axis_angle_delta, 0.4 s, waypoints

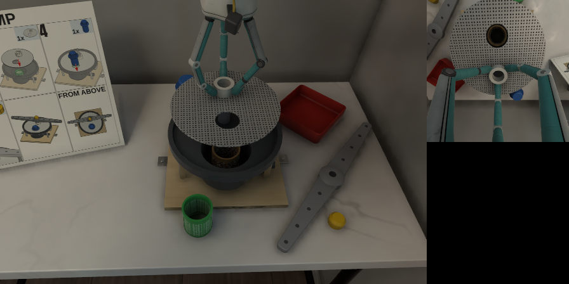R 537 -294 178, 1 0 -100, 49 87 0, 32, tips 0 -21 198, 20 11 199, -20 12 199. Base. Camera 65 -258 560, 66 -3 -75, -2 -100 1

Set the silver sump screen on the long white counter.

position: -2.8 8.0 2.3; rotation: -0.15 0.99 -0.01 0.4; gripper: 1.7; thumb: 0.0 1.8 -0.6; index: -2.6 -1.2 -1.0; middle: 2.5 -1.5 -1.0
base: 0.0 0.0 0.0
